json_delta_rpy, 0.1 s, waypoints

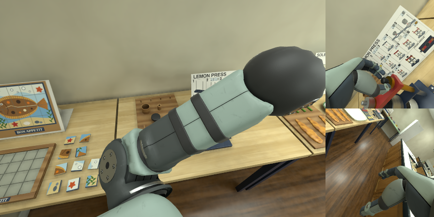R 445 -221 1182, 0 0 -100, 91 -42 0, 81, tips 13 -8 103, 20 86 105, 5 88 106, -9 34 55. L 577 324 1137, -1 9 -100, -26 -96 -8, 22, tips 13 -22 105, 20 -57 105, 5 -57 105, -9 -34 55. Base. Head 65 46. Camera 90 73 1552, 29 63 -72, 91 -42 0

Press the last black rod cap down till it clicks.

{"right": {"position": {"x": -1.2, "y": -0.7, "z": 0.4}, "rotation": {"roll": 0.0, "pitch": -0.2, "yaw": -0.5}, "thumb": {"thumb_x": -0.1, "thumb_y": 0.0, "thumb_z": 0.0}, "index": {"index_x": 0.1, "index_y": 1.7, "index_z": 0.1}, "middle": {"middle_x": 0.0, "middle_y": 0.2, "middle_z": 0.0}, "ring": {"ring_x": 0.0, "ring_y": -0.2, "ring_z": -0.1}}, "left": {"position": {"x": -1.3, "y": -1.4, "z": 1.2}, "rotation": {"roll": -0.3, "pitch": 0.5, "yaw": 0.0}, "grip": 0.18, "thumb": {"thumb_x": 0.0, "thumb_y": -6.0, "thumb_z": 0.0}, "index": {"index_x": 0.0, "index_y": 4.0, "index_z": 0.0}, "middle": {"middle_x": 0.0, "middle_y": 5.0, "middle_z": 0.0}, "ring": {"ring_x": 0.0, "ring_y": 0.0, "ring_z": 0.1}}, "base": {"forward": 0.4, "left": 0.0, "turn_left": 0.0}, "head": {"pan": -0.3, "tilt": -0.1}}
